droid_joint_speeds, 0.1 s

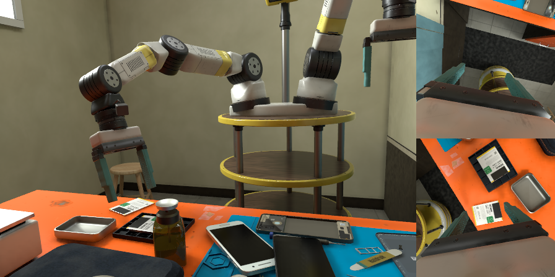R joints 29 76 38 44 -29 64 -77, 793 -269 45, 12 32 -94, 94 -34 0, 98. L joints 11 16 -6 108 -9 54 -12, 513 313 266, 0 0 -100, 0 -100 0, 110. Camera 1359 126 263, -93 -33 -16, -33 94 -5

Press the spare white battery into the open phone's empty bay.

[0.00, 0.14, -0.03, -0.07, -0.01, -0.07, -0.06, 0.11, 0.00, 0.00, 0.00, 0.00, 0.00, 0.00, 0.00, 0.00]
